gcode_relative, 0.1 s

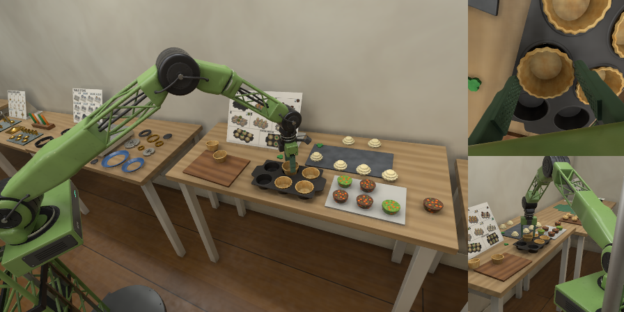R 1039 -205 66, 0 0 -100, -41 -91 0, 74. Base. Camera 463 -936 822, 32 75 -58, 84 -50 -18

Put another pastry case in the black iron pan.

G91 G1 X-0.5 Y-0.7 Z-4.5 A0.0 B0.0 C0.0 S64.4
